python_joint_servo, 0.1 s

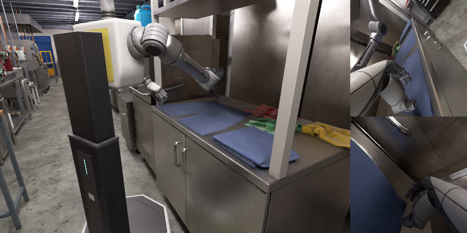R joints 52 24 -37 59 49 -50 -26, 850 -174 919, 24 -14 -96, 65 76 6, 48, tips 13 19 134, 25 83 135, 6 83 135, -11 84 131. L joints 26 51 -48 125 60 -49 -43, 525 114 919, 40 -14 -90, 14 99 -9, 48, tips 13 -19 134, 25 -83 135, 6 -83 135, -11 -84 131. Torso joints 822. Base. Camera -573 -806 1280, 77 55 -32, 58 -82 -2
right.servo_j([0.915, 0.415, -0.644, 1.029, 0.860, -0.873, -0.447])
right.gripper.move(0.048)
right.move_thumb(0.013, 0.019, 0.134)
right.move_index(0.025, 0.083, 0.135)
right.move_middle(0.006, 0.083, 0.135)
right.move_ring(-0.011, 0.084, 0.131)
left.servo_j([0.452, 0.887, -0.835, 2.188, 1.041, -0.848, -0.758])
left.gripper.move(0.048)
left.move_thumb(0.013, -0.019, 0.134)
left.move_index(0.025, -0.083, 0.135)
left.move_middle(0.006, -0.083, 0.135)
left.move_ring(-0.011, -0.084, 0.131)
torso.move(0.822)
base.move(0.000, 0.000, 0.000)

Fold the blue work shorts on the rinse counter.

right.servo_j([0.921, 0.389, -0.652, 0.960, 0.873, -0.812, -0.496])
right.move_thumb(0.014, 0.019, 0.134)
right.move_middle(0.006, 0.082, 0.135)
left.servo_j([0.445, 0.892, -0.841, 2.134, 1.087, -0.800, -0.827])
left.gripper.move(0.049)
left.move_thumb(0.013, -0.018, 0.134)
left.move_index(0.025, -0.082, 0.135)
